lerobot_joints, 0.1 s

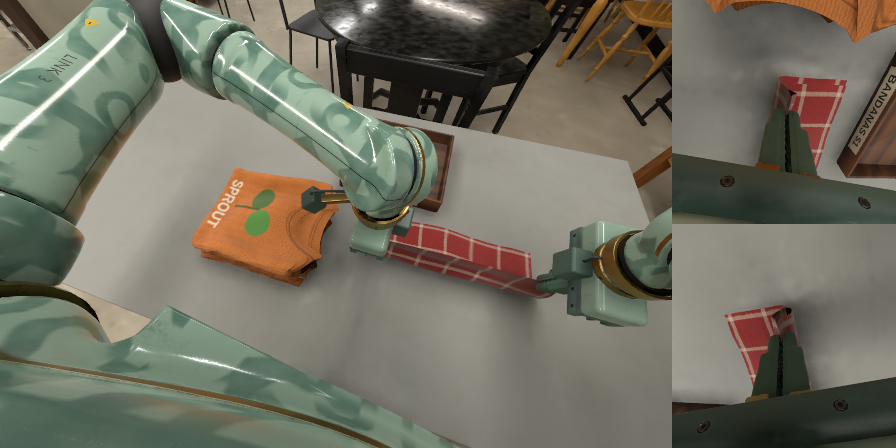R joints 95 59 -91 134 101 -100 14, 427 -218 69, 22 2 -98, -97 -7 -22, 2. L joints 107 22 -103 126 105 -99 50, 403 54 68, 21 1 -98, 97 8 21, 2. Torso joints 237. Base. Camera 175 27 456, 49 21 -84, 39 -92 0
{"right_j1.pos": 95.3, "right_j2.pos": 58.8, "right_j3.pos": -91.3, "right_j4.pos": 134.4, "right_j5.pos": 100.9, "right_j6.pos": -100.2, "right_j7.pos": 13.7, "right_grip.pos": 2, "left_j1.pos": 106.7, "left_j2.pos": 22.2, "left_j3.pos": -102.7, "left_j4.pos": 125.8, "left_j5.pos": 105.0, "left_j6.pos": -98.8, "left_j7.pos": 50.1, "left_grip.pos": 2, "t1.pos": 236.5, "forward.pos": 0.0, "left.pos": 0.0, "turn_left.pos": 0.0}

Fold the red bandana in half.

{"right_j1.pos": 93.3, "right_j2.pos": 59.7, "right_j3.pos": -92.2, "right_j4.pos": 136.2, "right_j5.pos": 97.9, "right_j6.pos": -99.5, "right_j7.pos": 14.6, "right_grip.pos": 0, "left_j1.pos": 105.1, "left_j2.pos": 21.4, "left_j3.pos": -104.0, "left_j4.pos": 127.5, "left_j5.pos": 102.4, "left_j6.pos": -99.3, "left_j7.pos": 53.3, "left_grip.pos": 0, "t1.pos": 236.9, "forward.pos": -0.1, "left.pos": 0.1, "turn_left.pos": 0.0}
